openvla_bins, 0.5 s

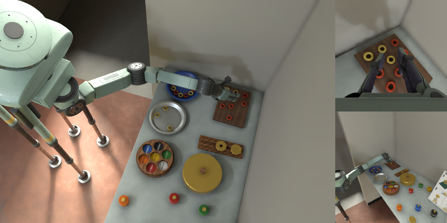R 338 -88 1614, 67 10 73, 52 64 -57, 33. Base. Camera 1473, 1 -44 -90

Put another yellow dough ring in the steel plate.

135 138 145 127 124 124 70 128 128 128
